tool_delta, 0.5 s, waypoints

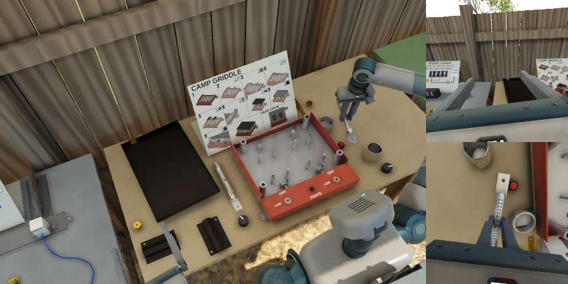R 477 1177 932, 0 100 0, -100 0 -7, 21. L -236 915 339, -45 7 89, 89 -11 45, 128. Base. Camera 1239, -4 82 58, 100 5 0

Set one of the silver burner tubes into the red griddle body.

R525534406500500603496 L500499500500500500500
